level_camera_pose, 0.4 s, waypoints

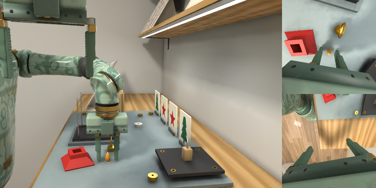R -144 30 359, -1 100 1, 94 1 33, 110. L -91 292 597, 0 100 0, 99 0 15, 38. Base. Camera 322, 0 18 98, 100 -2 0
R464507340499600501594501533110 L477573399500600500599500515038 B500500500

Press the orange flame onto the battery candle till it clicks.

L477574399500600500599500515000
